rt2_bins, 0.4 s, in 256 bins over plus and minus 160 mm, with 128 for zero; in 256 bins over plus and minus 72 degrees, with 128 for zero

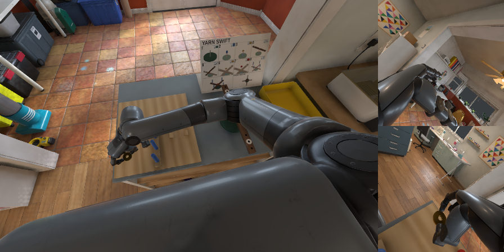R 340 211 110, 0 2 -100, -36 93 1, 18, tips 17 22 108, 26 69 110, 6 45 65, -13 42 58. L 437 461 692, 99 -14 1, -13 -96 -24, 96, tips 17 13 122, 29 -106 123, 6 -107 125, -18 -107 121. Base. Head -13 62. Camera 113 -14 697, 46 -11 -88, -23 -97 0

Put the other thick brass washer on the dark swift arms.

0 142 56 151 128 128 103 247 128 128 128 128 128 128 128 128 128 128 128 128 128 128 128 128 128 128 0 128 128 128 128 128 128 128 128 128 128 128 128 128 128 128 128 128
